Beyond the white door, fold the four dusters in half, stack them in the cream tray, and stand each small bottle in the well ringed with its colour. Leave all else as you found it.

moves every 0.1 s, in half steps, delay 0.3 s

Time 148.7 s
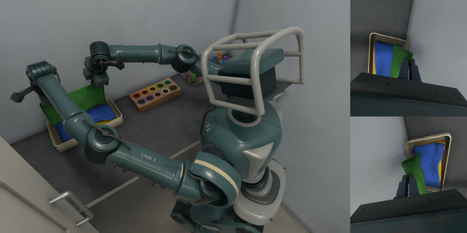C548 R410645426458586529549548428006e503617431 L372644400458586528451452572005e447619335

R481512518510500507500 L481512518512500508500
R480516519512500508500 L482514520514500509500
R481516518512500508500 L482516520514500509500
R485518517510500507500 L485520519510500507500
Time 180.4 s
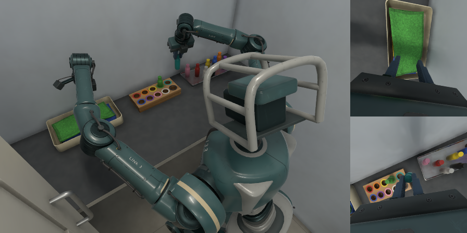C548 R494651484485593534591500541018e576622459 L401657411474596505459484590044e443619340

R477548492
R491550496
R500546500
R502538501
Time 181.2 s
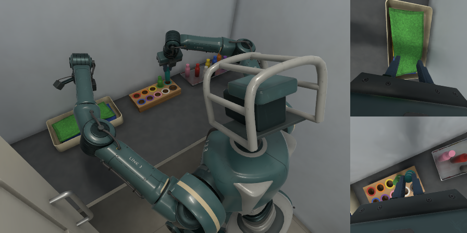C548 R483666479484592535591500542018e566626459 L401657412474596505459484590044e443619340

hold
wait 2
R500500500
R497504501
R497508501502500501500
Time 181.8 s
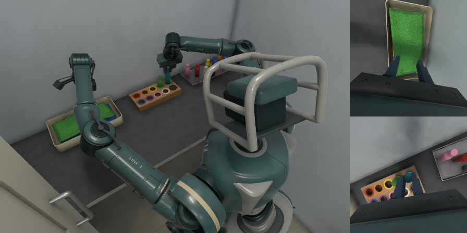C548 R484668479485593534591500542018e566628460 L401657411474596505459484590044e443619340

R497510501
R500510500
R500510500
R500510500
R500510500
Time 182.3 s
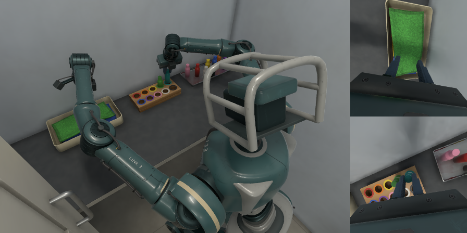C548 R483669479484593534591500541018e566628460 L401657411474596505459484590044e443619340

R500510500
R500510500
R500510500
R500510500
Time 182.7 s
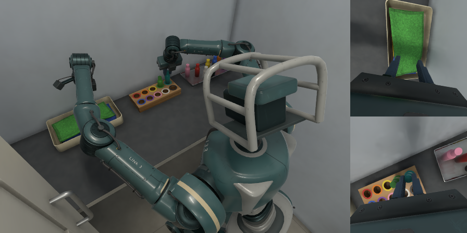C548 R483671479484593534591500541018e566629460 L401657411474596505459484590044e443619340

R500510500
R500510500
R500508500
R500506500
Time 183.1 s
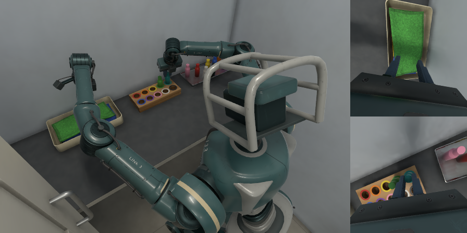C548 R483674479484593534591500542018e567630460 L401657411474596505459484590044e443619340

hold
R500500500
hold
hold
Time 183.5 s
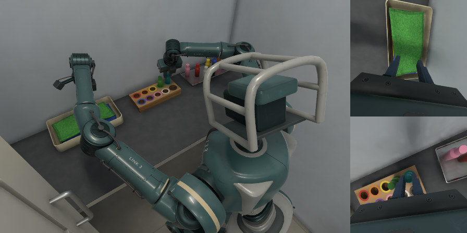C548 R483675479484592535591500542018e567631461 L401657411474596506459484590044e443619340

hold
hold
hold
R500500500500500500515
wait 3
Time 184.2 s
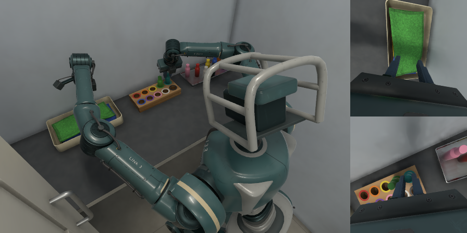C548 R483675479484593534591500542018e567631461 L401657411474596505459484590044e443619340

hold
hold
R500488500
R503474499
R506460496
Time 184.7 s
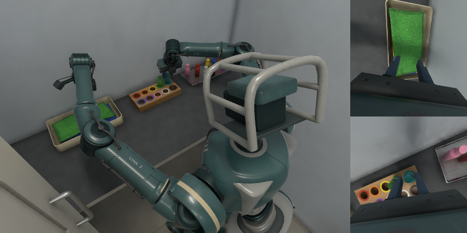C548 R483675479484593534591500542033e567631461 L401657411474596505459484590044e443619340

R515452500498500499503
R538460513498502499500
R562474528500506500500
R575488539500510500500
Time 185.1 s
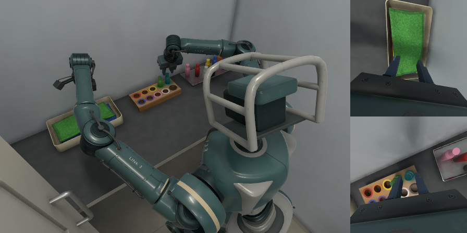C548 R484669479484593534591500542033e567629460 L401657411474596505459484590044e443619340

R577496544500510500500
R575500543500508500500
R577502544501508498500
R576502546501508498500
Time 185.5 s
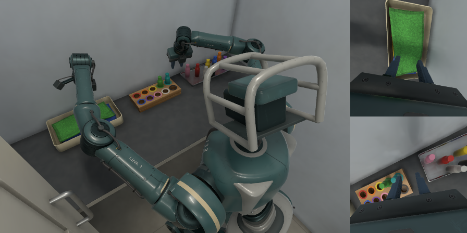C548 R497664485486593535593500537036e577627461 L401657412474596505459484590044e443619340

R576502546500510500500
R576502546500510500500
R576502546500508500500
R574502545500510500500e546504490
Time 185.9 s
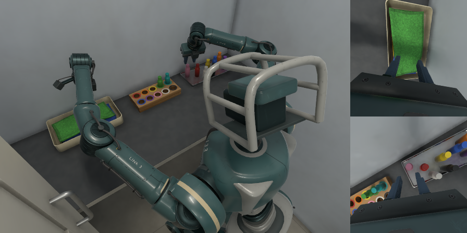C548 R514664495488593536595500531036e590630462 L401657411474596505459484590044e443619340

R572502544500512500500e542506491
R561508539501508498500e535512492
R549516533
R530518525
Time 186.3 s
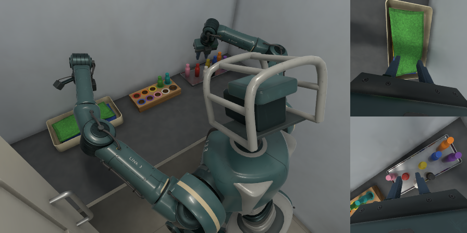C548 R530664505490593536597501524036e602633460 L401657412474596505459484590044e443619340

R516518518
R507512510
hold
hold
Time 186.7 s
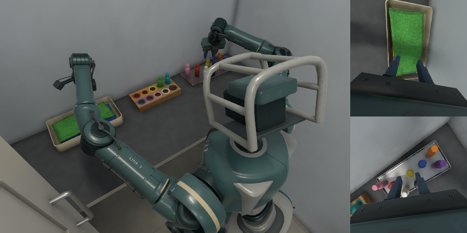C548 R539667512492593537598500522036e608636459 L401657411474596505459484590044e443619340

hold
R497506501
R497512503
R497520503
R498524504497500501500
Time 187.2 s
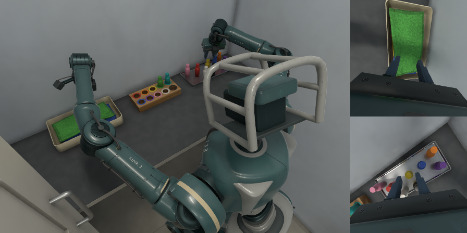C548 R539668513492593537598500522036e608636459 L401657411474596505459484590044e443619340

R499526502
R499526502
R497520501
R499514502
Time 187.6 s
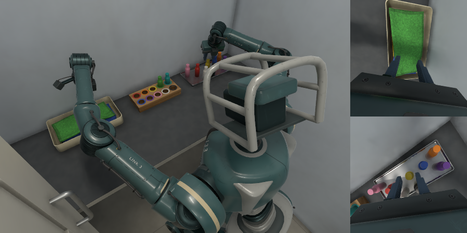C548 R539672513492593536598500522036e608637459 L401657411474596505459484590044e443619340

R500508500
hold
hold
R500500500500500500494
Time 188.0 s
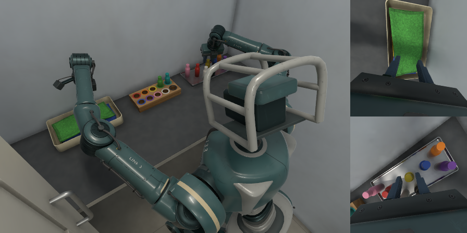C548 R538677513492593536598500522036e608639459 L401657411474596505459484590044e443619340

hold
hold
R500498500500500500494
hold
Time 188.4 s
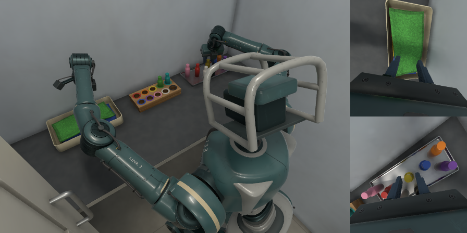C548 R539677513492593536598500522031e608639459 L401657411474596505459484590044e443619340

R498500499502500501494
hold
R500500500500500500494
hold
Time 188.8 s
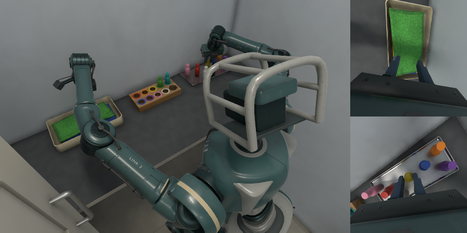C548 R539677513492593536598500522020e608639459 L401657411474596505459484590044e443619340

R500500500500500500494
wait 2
R500494500
R500484500
R500474500
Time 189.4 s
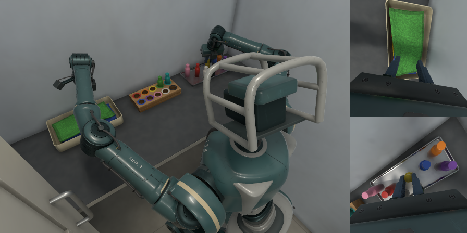C548 R538677513491593536598500522018e609639459 L401657411474596505459484590044e443619340

R500466500
R500456500
R500448500
R501440498
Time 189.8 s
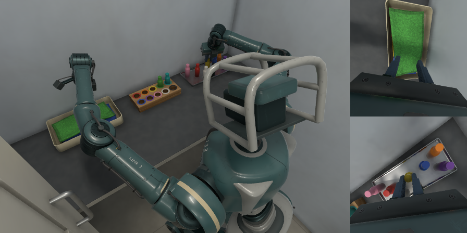C548 R538674513491593536598500522018e608638459 L401657411474596505459484590044e443619340

R497434497
R483440490500498500500
R465452480500494500500e473468501
R452470469501490498500e471474502
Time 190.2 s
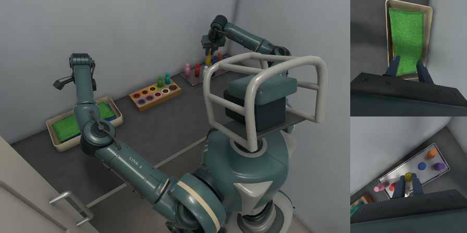C548 R539663513491593536598500522018e606635459 L401657412474596505459484590044e443619340

R444484463500488500500
R438494463500490500500
R438494463500490500500
R439494461500490500500
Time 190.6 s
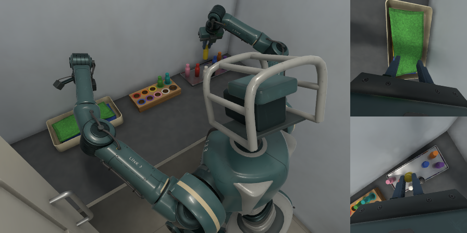C548 R532652509490593536597500526018e600629460 L401657411474596505459484590044e443619340

R441496462500492500500
R441498462499492502500
R439496461499492502500
R438496463500490500500
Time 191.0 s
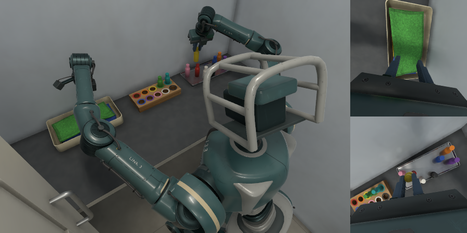C548 R520651502488593536595500532018e592627460 L401657411474596505459484590044e443619340

R438498463500490500500
R440500463
R441500462e453484492
R439500461
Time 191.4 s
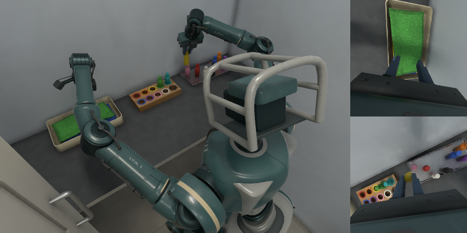C548 R506650492485593534592500539018e583625460 L401657411474596505459484590044e443619340

R441500462
R441502462
R440502463
R440502463
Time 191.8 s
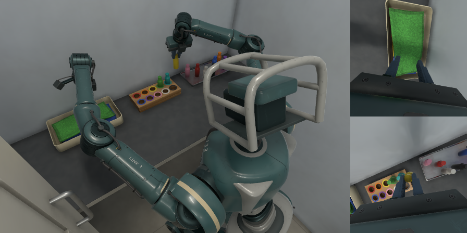C548 R494650485484593534591500541018e572622459 L401657412474596505459484590044e443619340

R440502463
R441502462
R442506462
R449522468
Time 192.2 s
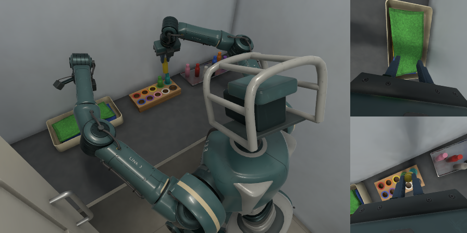C548 R479651476485593534591500541018e560620456 L401657411474596505459484590044e443619340

R460540477
R477548487
R494550495
R500544500
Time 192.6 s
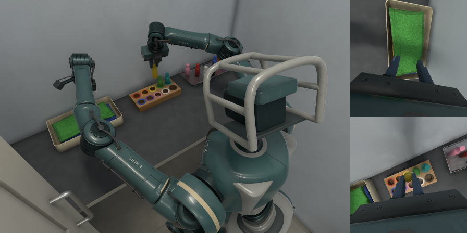C548 R468652469484593534591500541018e548620451 L401657411474596505459484590044e443619340

R500538500
R500528500
R500520500
R500510500
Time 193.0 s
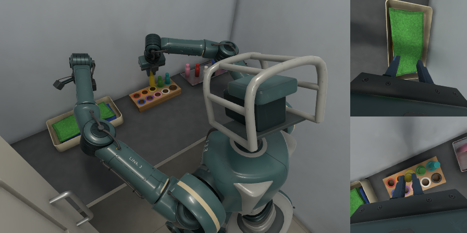C548 R464663467484593534591500541018e547625452 L401657412474596505459484590044e443619340

hold
hold
hold
hold
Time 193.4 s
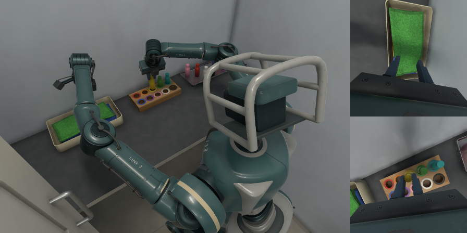C548 R464668466484593534591500541018e547627452 L401657412474596505459484590044e443619340

R500502500
R499506502
R499510502501500498500
R500510500
R500510500
R502510501
R502510501
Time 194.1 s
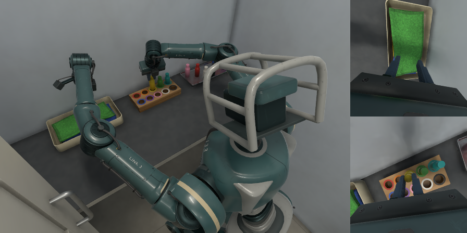C548 R464669467485593534591500541018e547627453 L401657411474596505459484590044e443619340

R500510500
R500510500
R500510500
R500510500
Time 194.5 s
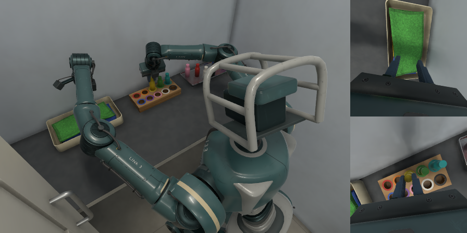C548 R464671466485593534591500541018e547628453 L401657411474596505459484590044e443619340

R502510501
R502510501
R500510500
R500500500
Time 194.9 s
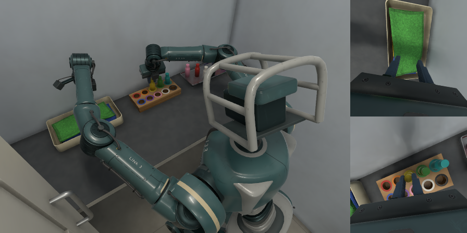C548 R464673466485593534591500541018e547629453 L401657411474596505459484590044e443619340

hold
hold
hold
hold
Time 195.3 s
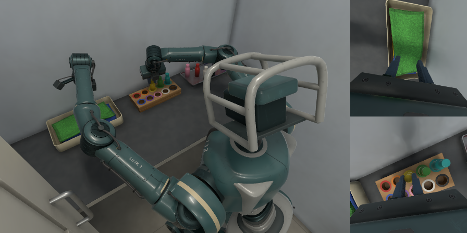C548 R464674466485593534591500541018e547630453 L401657411474596506459484590044e443619340

hold
R500500500500500500515
hold
hold
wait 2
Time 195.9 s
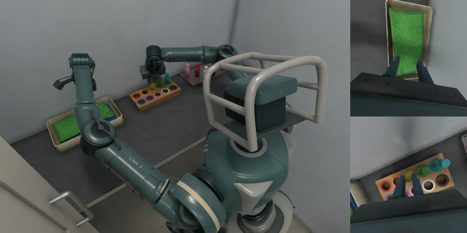C548 R464674466485593534591500541023e547630453 L401657411474596505459484590044e443619340

hold
R500488500
R503474499
R508458497
R515452500499500502503
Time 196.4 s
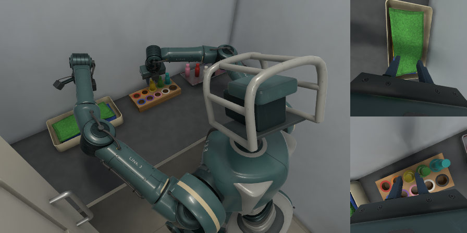C548 R464674466485593534591500541033e547630453 L401657411474596505459484590044e443619340

R538462518
R561478535500504500500
R571490546501506498500
R572496549500506500500
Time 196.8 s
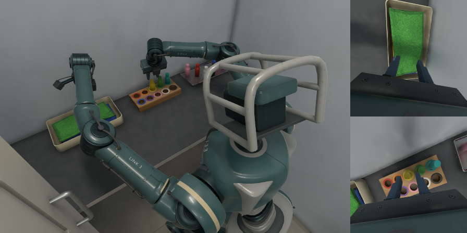C548 R467665467484593534591501541036e549626453 L401657411474596505459484590044e443619340

R571500550500506500500
R571502550500506500500
R571500550
R573500551501504498500
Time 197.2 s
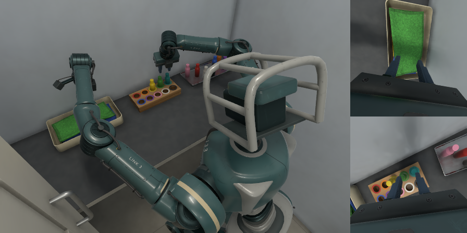C548 R482664476485593535593501538036e562626458 L401657411474596506459484590044e443619340

R571500550501506498500
R571502550
R571502550498504499500
R571500550500504500500
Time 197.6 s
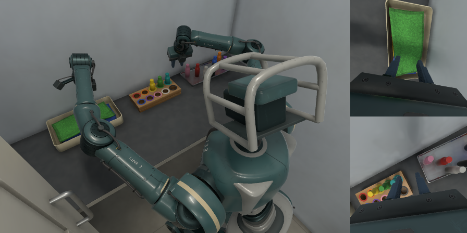C548 R496664486486593535594500535036e576628461 L401657411474596505459484590044e443619340

R572500549500504500500
R574500549500504500500e553506494
R573500551500504500500
R571500550500504500500
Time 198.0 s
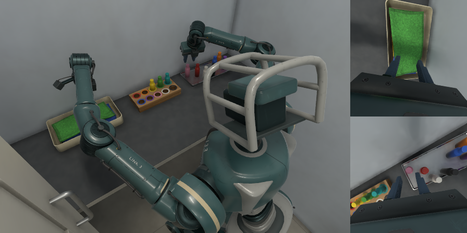C548 R513664498488593536595500532036e589631462 L401657411474596505459484590044e443619340

R571500550500506500500
R571500550
R572502549500504500500
R572502549500506500500
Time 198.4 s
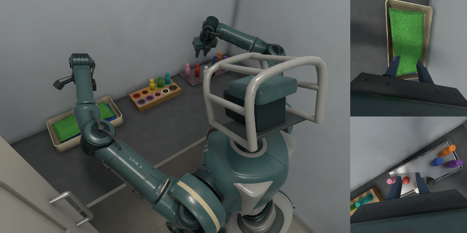C548 R529664509489593536596500529036e600633461 L401657411474596505459484590044e443619340

R571502550501508498500
R568504549501508498500
R559510545
R546516539500502500500
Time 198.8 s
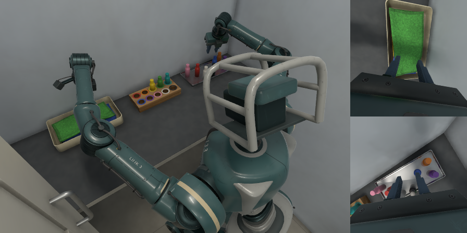C548 R543664519490593536597501526036e607636459 L401657411474596506459484590044e443619340

R530518527
R515518516
R506512507
hold
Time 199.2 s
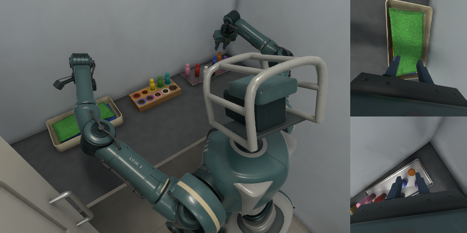C548 R555666529491593536597500522036e610638458 L401657411474596505459484590044e443619340

hold
R500500500
R499502502
R499506502
R497512501
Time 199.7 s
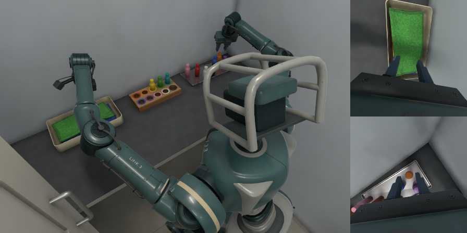C548 R557669531492593536597500522036e611639458 L401657411474596505459484590044e443619340

R497518501
R497522503500502500500
R498524504
R499526502
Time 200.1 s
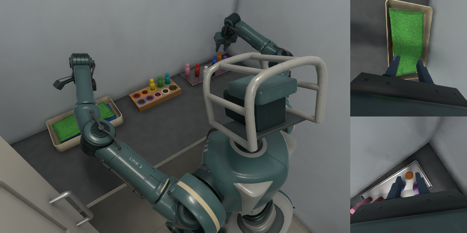C548 R557670531492593537597500522036e611639458 L401657411474596505459484590044e443619340

R499522502
R499514502
R500506500
hold
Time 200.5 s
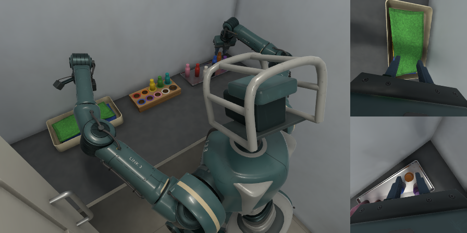C548 R557676532492593537598500521036e611640458 L401657411474596505459484590044e443619340

hold
R500500500500500500494
hold
R500500500500500500494
hold
